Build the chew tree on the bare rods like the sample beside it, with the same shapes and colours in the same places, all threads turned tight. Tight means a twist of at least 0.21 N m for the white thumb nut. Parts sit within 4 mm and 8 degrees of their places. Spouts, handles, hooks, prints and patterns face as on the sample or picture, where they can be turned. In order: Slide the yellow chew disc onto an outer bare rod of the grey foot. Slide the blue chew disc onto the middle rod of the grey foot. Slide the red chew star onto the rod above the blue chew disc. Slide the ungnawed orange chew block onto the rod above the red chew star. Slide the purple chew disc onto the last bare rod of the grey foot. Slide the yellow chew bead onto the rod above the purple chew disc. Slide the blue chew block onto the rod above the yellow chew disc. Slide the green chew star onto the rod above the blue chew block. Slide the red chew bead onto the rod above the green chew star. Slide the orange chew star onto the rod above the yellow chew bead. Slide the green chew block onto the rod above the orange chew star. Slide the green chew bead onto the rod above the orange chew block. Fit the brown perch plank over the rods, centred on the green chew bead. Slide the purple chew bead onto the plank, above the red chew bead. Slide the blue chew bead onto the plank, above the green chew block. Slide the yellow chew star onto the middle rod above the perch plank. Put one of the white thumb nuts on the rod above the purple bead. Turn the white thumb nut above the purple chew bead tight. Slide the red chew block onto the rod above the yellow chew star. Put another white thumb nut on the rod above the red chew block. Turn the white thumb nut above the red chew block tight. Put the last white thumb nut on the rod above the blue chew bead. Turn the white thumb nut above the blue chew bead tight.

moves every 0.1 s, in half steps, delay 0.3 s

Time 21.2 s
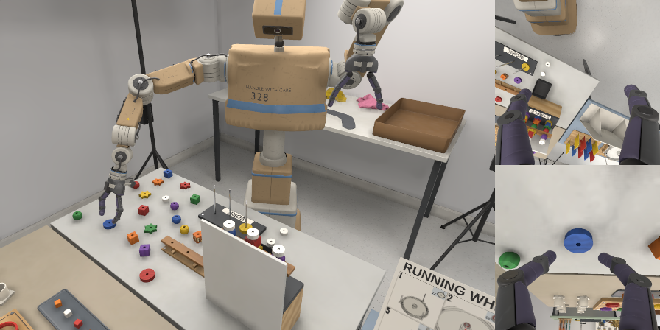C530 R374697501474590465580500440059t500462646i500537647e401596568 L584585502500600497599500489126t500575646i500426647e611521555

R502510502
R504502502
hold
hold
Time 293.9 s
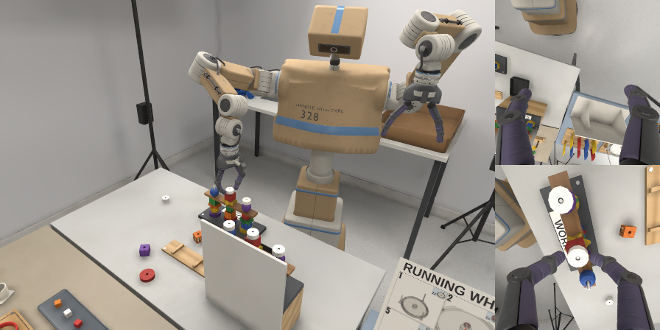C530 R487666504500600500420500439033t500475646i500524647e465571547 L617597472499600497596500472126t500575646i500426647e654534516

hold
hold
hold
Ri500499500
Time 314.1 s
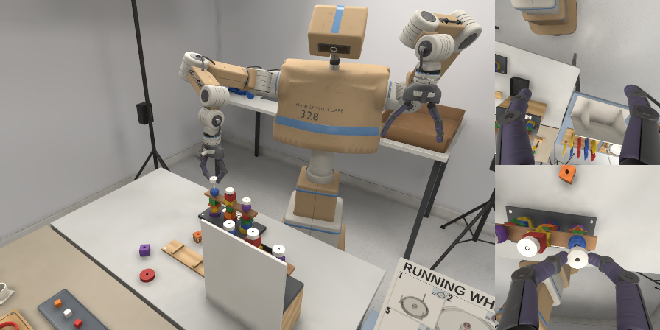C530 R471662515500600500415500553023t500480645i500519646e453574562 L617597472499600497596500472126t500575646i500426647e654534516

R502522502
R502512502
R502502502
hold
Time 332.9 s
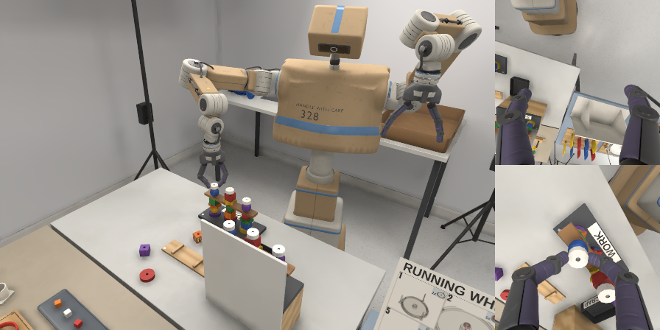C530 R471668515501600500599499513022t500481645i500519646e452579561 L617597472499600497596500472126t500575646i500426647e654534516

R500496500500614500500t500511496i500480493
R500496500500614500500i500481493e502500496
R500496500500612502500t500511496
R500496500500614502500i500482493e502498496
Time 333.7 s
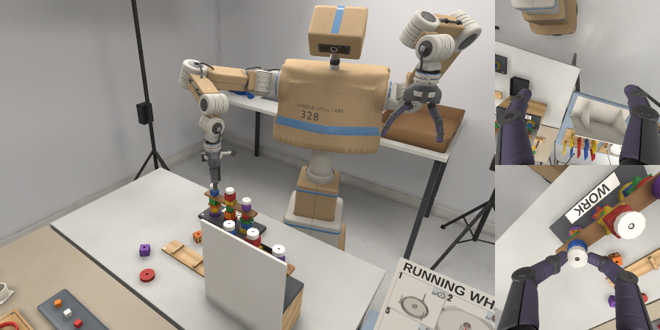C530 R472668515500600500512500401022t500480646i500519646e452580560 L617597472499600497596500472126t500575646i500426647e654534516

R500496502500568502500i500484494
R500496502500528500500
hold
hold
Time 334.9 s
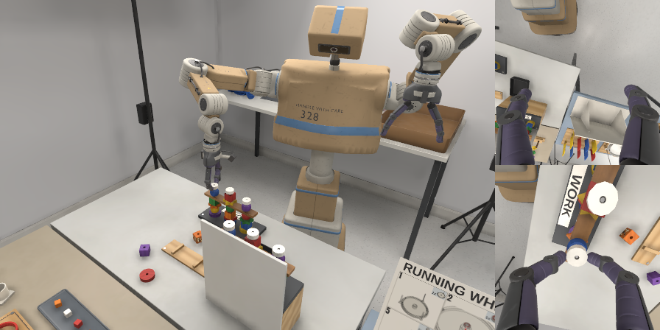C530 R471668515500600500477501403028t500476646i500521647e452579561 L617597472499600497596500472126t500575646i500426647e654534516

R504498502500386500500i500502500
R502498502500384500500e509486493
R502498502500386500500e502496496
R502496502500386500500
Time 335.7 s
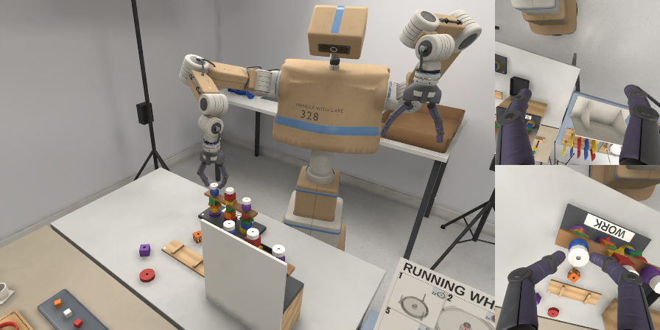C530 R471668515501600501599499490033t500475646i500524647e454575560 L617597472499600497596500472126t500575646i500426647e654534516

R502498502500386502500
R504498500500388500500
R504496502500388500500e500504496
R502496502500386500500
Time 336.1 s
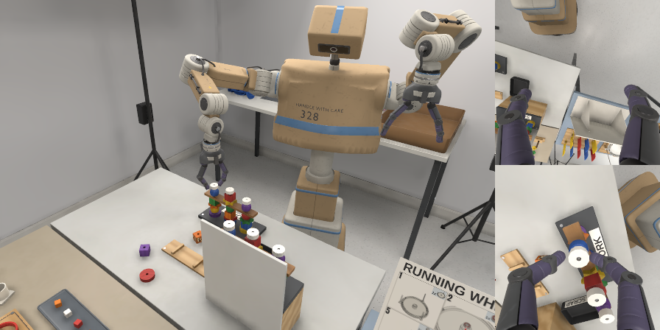C530 R471668515500600500577500564033t500475646i500525647e454575560 L617597472499600497596500472126t500575646i500426647e654534516

R502498502498386500500
R502498500498386500500
R502496502500386500500e500502498
R502496502500384500500
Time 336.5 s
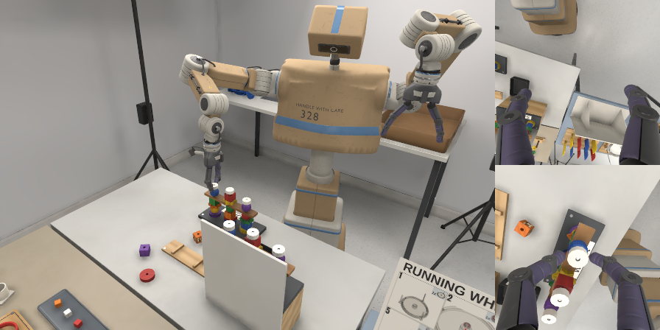C530 R471668514500600500508500600033t500475646i500525647e454575560 L617597472499600497596500472126t500575646i500426647e654534516

R502496502500388500500
R502496502500386500500e503502494
R502496502500386500500
R502498502500386500500
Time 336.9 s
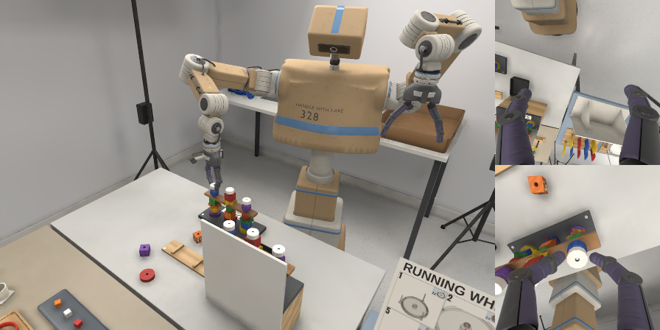C530 R471668514500600500443500582033t500475646i500525647e453575560 L617597472499600498596500472126t500575646i500426647e654534516

R502498500498388500500
R504496502498392500500e500502498
R502496502500412500500
R502498502500434500500
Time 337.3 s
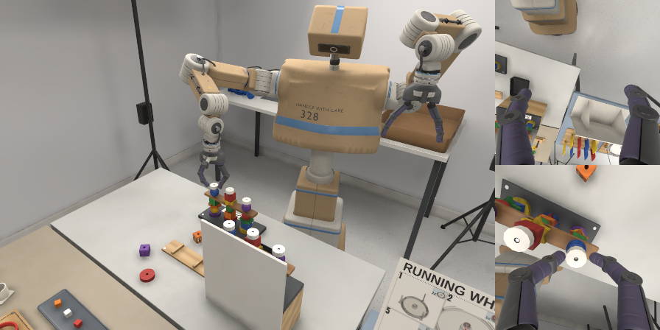C530 R471668515500600501401500516033t500475646i500525647e454575560 L617597472499600497596500472126t500575646i500426647e654534516

R502498502500450500500
R506498501500452500500e521464488
R508496501500460502500e542430480
R504494502500478502500e536446484
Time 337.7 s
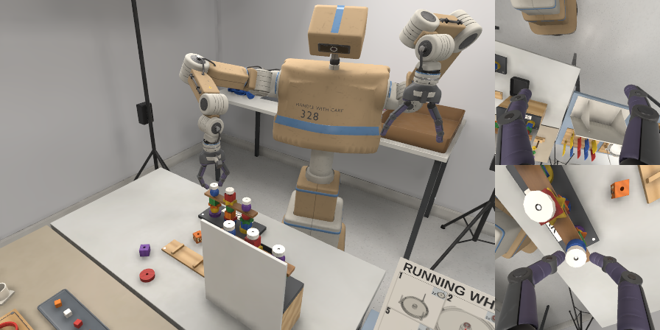C530 R471668514500600500409500459033t500475646i500525647e454575560 L617597472499600497596500472126t500575646i500426647e654534515

hold
hold
hold
hold
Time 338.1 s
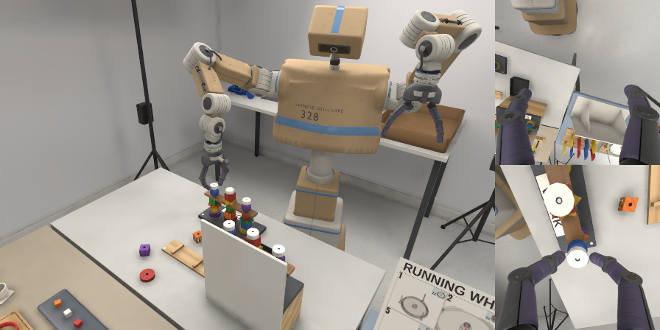C530 R472668515500600500420500440033t500475646i500525647e459565558 L618597472499600497596500472126t500575646i500426647e654534516

R500496502500508500500t500504500i500497500
R500496502500520500500t500505500i500495500e490514503
R500498502500556500500t500505500e477538506
R500498500500590500500t500503499i500497499e469560507
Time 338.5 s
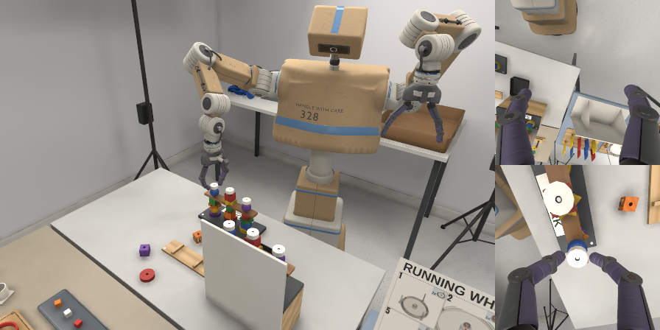C530 R472668515500600500420500440033t500475646i500525647e459565558 L617597472499600497596500472126t500575646i500426647e654534516

R500498502500608500500t500512495i500484494
R500498502500612500500t500520491i500472487
R502496502500612502500t500522490i500472486
R502496502500612502500t500523491i500472487
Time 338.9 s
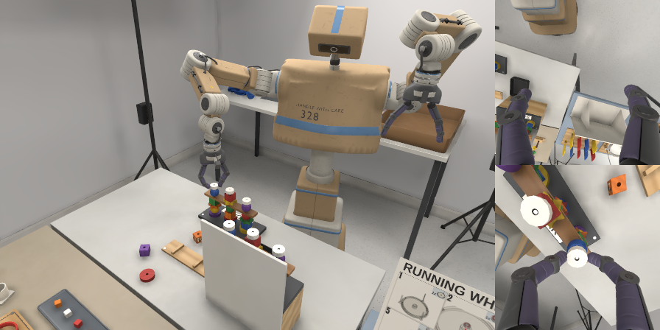C530 R471668515501600501400501491024t500479646i500519646e454574560 L617597472499600497596500472126t500575646i500426647e654534516

R502496500500614500500t500522491i500473487
R500494500500614500500t500521491e500506496
R500496500500614500500t500520492i500473488
R502496500500612502500t500519492i500474488
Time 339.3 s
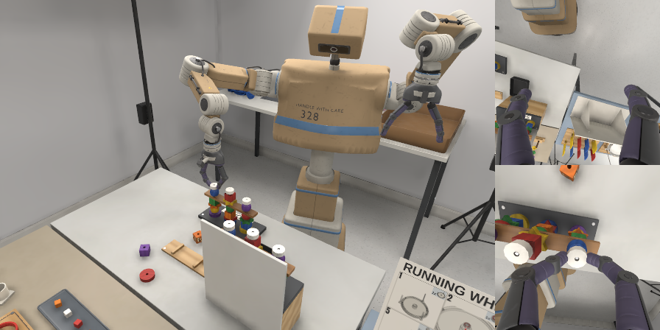C530 R471668515500600500424500564022t500480645i500518645e453577560 L617597472499600498596500472126t500575646i500426647e654534516

R502496500500614502500i500475489
R500496500500614500500t500518493e500508496
R500496500500614500500t500517493i500476490
R500496500500614500500e504492496
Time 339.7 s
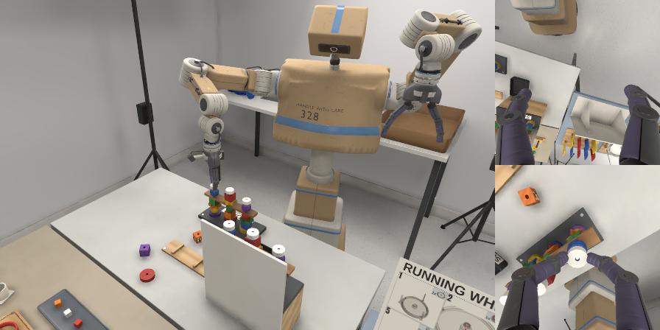C530 R471668515500600500493500600022t500480645i500519646e452579560 L617597472499600497596500472126t500575646i500426647e654534516

R500496500500612502500t500516494i500477490
R500494500500614502500t500515494
R500496500500612500500i500477491e500502498
R500496500500614500500t500514495i500478491e504490496
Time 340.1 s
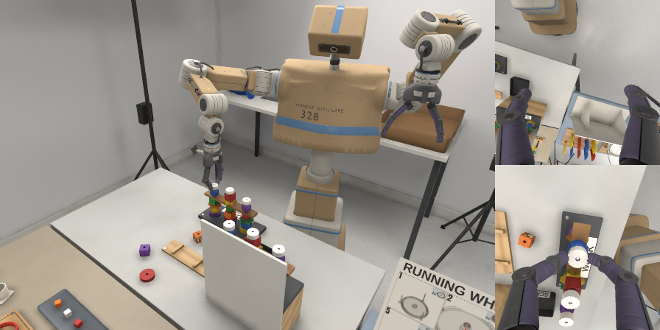C530 R471668515501600500559499581022t500481645i500519646e452579561 L617597472499600497596500472126t500575646i500426647e654534516

R502496500500612502500t500513495
R502496500500612502500i500478491
R500496500500614500500
R500496500498614500500t500513495i500479492e502496498
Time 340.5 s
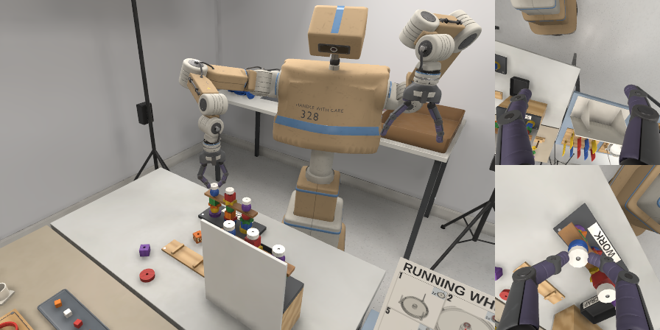C530 R471668515500600501600500505022t500481645i500520646e452579560 L617597472499600497596500472126t500575646i500426647e654534516

R500496500500616500500i500480492
R500494500500612502500e505494494
R500496500500612500500t500512495
R500496500500612500500e502498496
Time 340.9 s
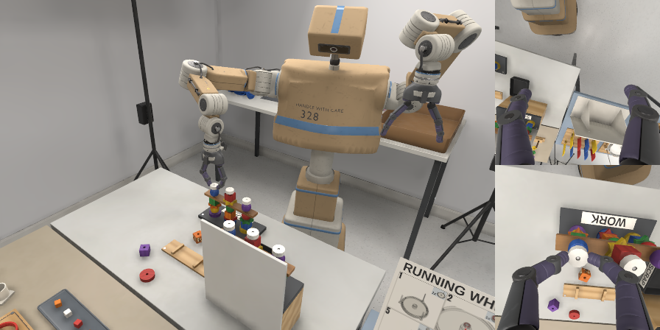C530 R471668515500600500573500431022t500481646i500520646e452579561 L617597472499600497596500472126t500575646i500426647e654534516

R500496500500612500500
R500494500500614502500t500514495i500479492
R500496502500614502500e502500496
R500496502500606500500t500516494i500479491e504486498
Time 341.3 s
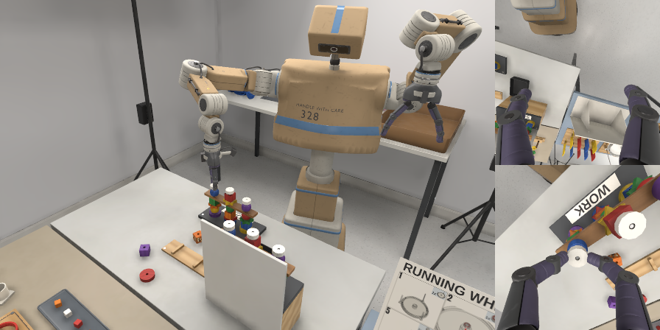C530 R471668515501600500513500401022t500480646i500519646e452580561 L617597472499600497596500472126t500575646i500426647e654534516

R500494502500568500500
Rt500515494i500481492
hold
hold
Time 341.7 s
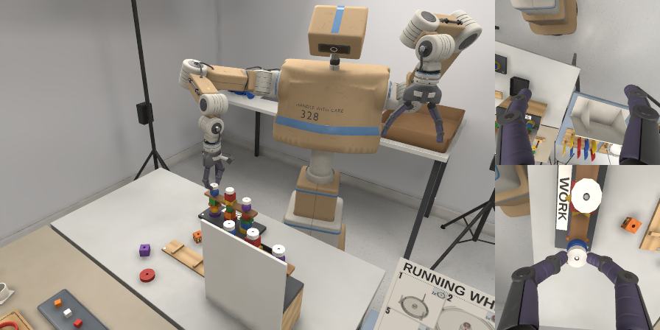C530 R471668514501600500439501421022t500480646i500518646e452579561 L617597472499600498596500472126t500575646i500426647e654534516

R500496502500492500500t500507498i500490497
R500496502500478500500t500500501i500499500
R500496502500444500500t500498500i500502500
R502496502500408500500t500497500i500504500
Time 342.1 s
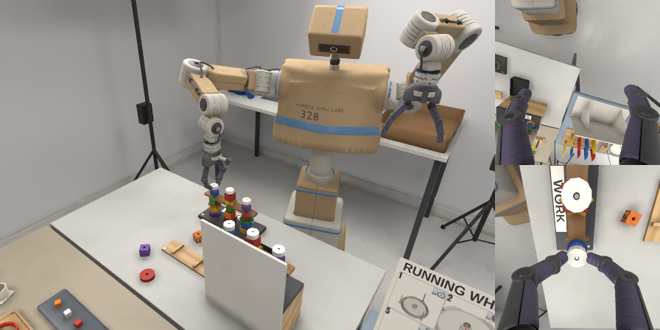C530 R471668514501600500438501421023t500479646i500518646e452579561 L617597472499600497596500472126t500575646i500426647e654534516

R502496502498390500500t500498499
R502496502498388500500e507490495
R502496502500388500500
R504496502500386502500i500501500
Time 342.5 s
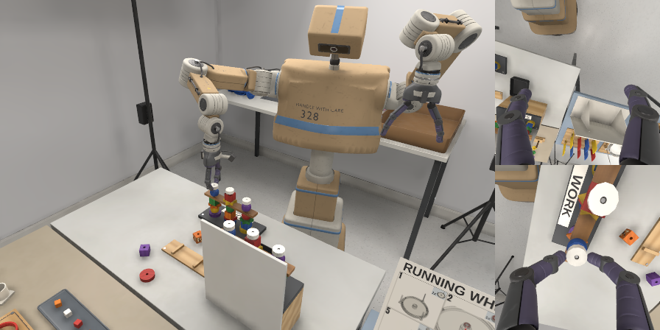C530 R471668515501600500488500401030t500476646i500522646e452578561 L617597472499600497596500472126t500575646i500426647e654534516

R504498502500386500500e509486493
R502498500500388500500i500501500
R502496502500388500500e502500496
R502496502498388500500i500501500
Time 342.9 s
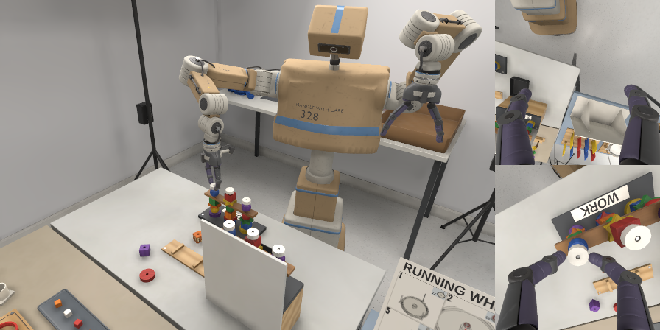C530 R471668515500600500563500422031t500475646i500523646e453576560 L617597472499600497596500472126t500575646i500426647e654534516

R502496502500386500500
R502496502500388500500
R504496502500386500500e503500494
R504498502500388500500
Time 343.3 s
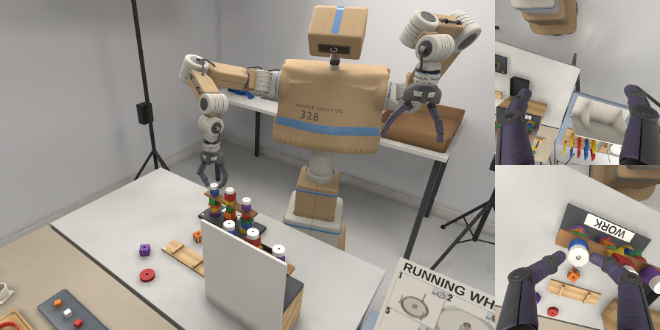C530 R471668515500600500599500490032t500475646i500524646e453575560 L617597472499600497596500472126t500575646i500426647e654534516

R502498502500386500500
R502498500498388500500e500502498
R502496500498386500500
R502496502500386500500
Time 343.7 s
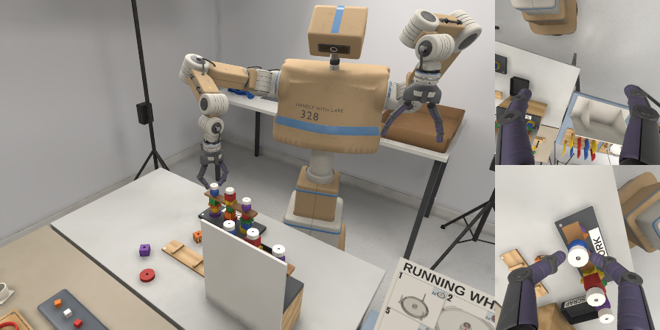C530 R471668515500600501577499564032t500475646i500524646e454575560 L617597472499600497596500472126t500575646i500426647e654534516

R502496502500386502500
R502496502498386500500e498510498
R502498502498386500500
R502498502500388500500
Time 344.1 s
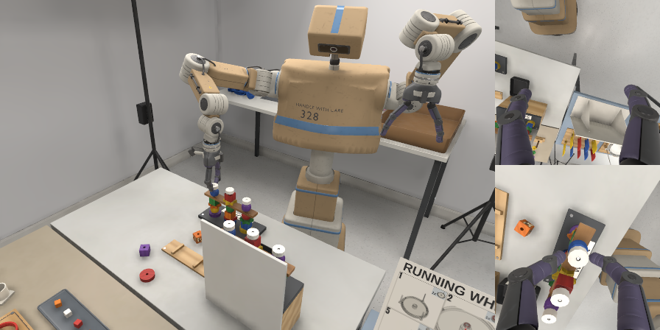C530 R471668514500600500508500600032t500475646i500524646e454574560 L617597472499600497596500472126t500575646i500426647e654534516

R502496502500386500500
R502496502500386500500e503504494
R502496502500384500500
R502498502500386500500
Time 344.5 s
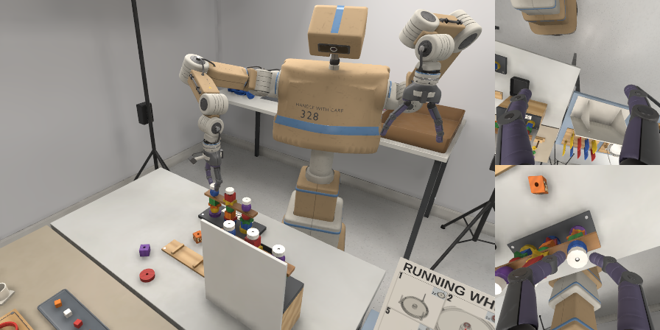C530 R471668514500600500435500576032t500475646i500524646e454575560 L617597472499600497596500472126t500575646i500426647e654534516

R504496502498386500500
R504496502498392500500e500504498
R502496502500414500500
R500498502500436500500
